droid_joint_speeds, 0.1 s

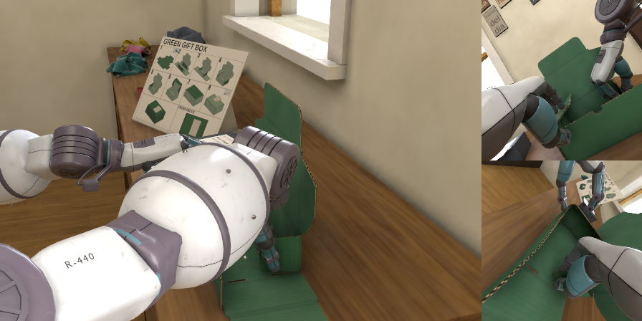R joints 56 40 -54 96 65 -58 -52, 690 -121 30, 28 -11 -96, 9 99 -9, 0, tips 23 46 153, 28 65 155, 7 60 150. L joints 10 15 -27 121 -38 -40 47, 611 64 98, 66 -4 -75, -75 4 -66, 50, tips 21 -22 153, 29 -93 154, 6 -90 154. Torso joints 514. Base. Camera 407 -845 535, 28 88 -38, 95 -30 -1

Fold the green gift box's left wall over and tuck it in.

[0.00, 0.00, 0.00, 0.00, 0.00, 0.00, 0.00, 1.00, 0.000, 0.000, 0.000, 0.000, 0.000, 0.000, 0.000, 0.000, 0.000, 0.00, 0.00, 0.00, 0.00, 0.00, 0.00, 0.00, 0.59, 0.000, 0.000, 0.000, 0.000, 0.000, 0.000, 0.000, 0.000, 0.000, 0.000, 0.000, 0.000, 0.00]
